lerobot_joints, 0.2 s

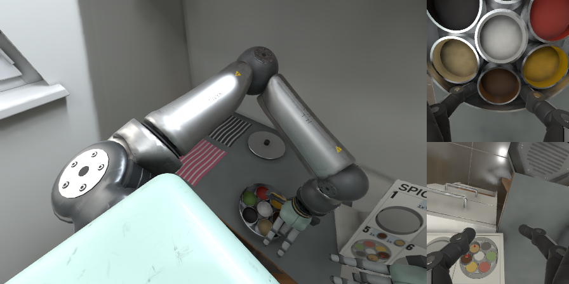R joints 120 56 -120 139 -75 7 56, 369 -251 896, 1 0 -100, -42 91 -1, 61, tips 0 -41 145, 23 104 128, 0 37 147, -23 102 129. L joints 104 3 -112 114 -65 5 26, 376 -27 825, -1 1 -100, 99 12 -1, 59, tips 0 40 145, 23 -104 128, 0 -36 146, -23 -102 129. Torso joints 664. Base. Head 45 48. Camera 110 54 1389, 47 48 -74, 71 -71 0
{"right_j1.pos": 120.4, "right_j2.pos": 55.6, "right_j3.pos": -119.8, "right_j4.pos": 139.4, "right_j5.pos": -74.8, "right_j6.pos": 6.9, "right_j7.pos": 55.6, "right_grip.pos": 48, "right_thumb_x.pos": 0.0, "right_thumb_y.pos": -41.2, "right_thumb_z.pos": 144.7, "right_index_x.pos": 23.0, "right_index_y.pos": 103.5, "right_index_z.pos": 128.2, "right_middle_x.pos": 0.0, "right_middle_y.pos": 37.4, "right_middle_z.pos": 146.9, "right_ring_x.pos": -23.0, "right_ring_y.pos": 102.3, "right_ring_z.pos": 129.5, "left_j1.pos": 104.4, "left_j2.pos": 3.4, "left_j3.pos": -112.5, "left_j4.pos": 113.9, "left_j5.pos": -64.9, "left_j6.pos": 5.1, "left_j7.pos": 25.8, "left_grip.pos": 47, "left_thumb_x.pos": 0.0, "left_thumb_y.pos": 40.5, "left_thumb_z.pos": 144.5, "left_index_x.pos": 23.0, "left_index_y.pos": -103.9, "left_index_z.pos": 127.9, "left_middle_x.pos": 0.0, "left_middle_y.pos": -36.5, "left_middle_z.pos": 146.5, "left_ring_x.pos": -23.0, "left_ring_y.pos": -102.3, "left_ring_z.pos": 129.5, "t1.pos": 663.8, "forward.pos": 0.0, "left.pos": 0.0, "turn_left.pos": 0.0, "pan.pos": 45.0, "tilt.pos": 47.9}

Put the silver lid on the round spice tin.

{"right_j1.pos": 120.4, "right_j2.pos": 55.6, "right_j3.pos": -119.8, "right_j4.pos": 139.4, "right_j5.pos": -74.8, "right_j6.pos": 6.9, "right_j7.pos": 55.6, "right_grip.pos": 48, "right_thumb_x.pos": 0.0, "right_thumb_y.pos": -40.9, "right_thumb_z.pos": 144.7, "right_index_x.pos": 23.0, "right_index_y.pos": 103.8, "right_index_z.pos": 128.0, "right_middle_x.pos": 0.0, "right_middle_y.pos": 36.4, "right_middle_z.pos": 146.9, "right_ring_x.pos": -23.0, "right_ring_y.pos": 104.3, "right_ring_z.pos": 127.5, "left_j1.pos": 104.5, "left_j2.pos": 3.4, "left_j3.pos": -112.4, "left_j4.pos": 114.0, "left_j5.pos": -65.0, "left_j6.pos": 5.2, "left_j7.pos": 25.8, "left_grip.pos": 48, "left_thumb_x.pos": 0.0, "left_thumb_y.pos": 40.1, "left_thumb_z.pos": 144.3, "left_index_x.pos": 23.0, "left_index_y.pos": -104.0, "left_index_z.pos": 128.2, "left_middle_x.pos": 0.0, "left_middle_y.pos": -37.3, "left_middle_z.pos": 146.4, "left_ring_x.pos": -23.0, "left_ring_y.pos": -104.1, "left_ring_z.pos": 127.7, "t1.pos": 663.8, "forward.pos": 0.0, "left.pos": 0.0, "turn_left.pos": 0.0, "pan.pos": 45.0, "tilt.pos": 47.9}
